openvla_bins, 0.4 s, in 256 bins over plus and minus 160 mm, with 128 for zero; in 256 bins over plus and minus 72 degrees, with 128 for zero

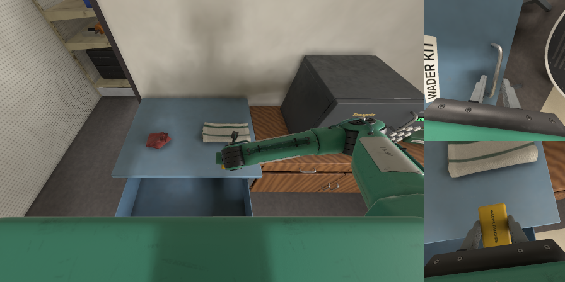R 70 87 721, 0 16 99, 100 2 0, 51. L -147 495 743, 1 -35 94, 1 94 35, 31. Base. Head 0 54. Camera 1570, 0 -58 -81

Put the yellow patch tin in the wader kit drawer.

125 174 119 128 128 128 107 122 134 104 124 128 128 92 128 128 128 128 128
